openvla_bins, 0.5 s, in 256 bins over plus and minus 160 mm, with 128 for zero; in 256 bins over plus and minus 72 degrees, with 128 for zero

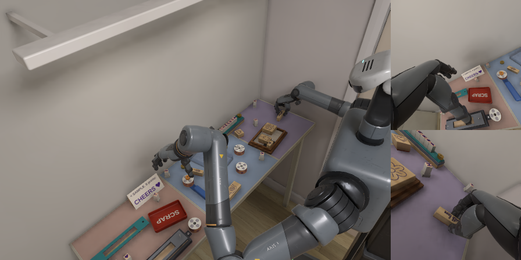R 507 -102 1653, 8 75 66, -81 -34 48, 16, tips 17 28 123, 25 61 125, 6 61 125, -13 41 67. L -65 128 953, 8 75 65, 84 31 -45, 96, tips 17 13 122, 29 -106 123, 6 -107 125, -18 -107 121. Base. Camera 1077, -8 -75 -66

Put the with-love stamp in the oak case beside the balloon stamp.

127 114 116 128 128 128 1 129 136 126 127 124 127 128 125 127 128 128 124 128 128 128 128 128 128 255 128 128 128 128 128 128 128 128 128 128 128 128 128 128 128
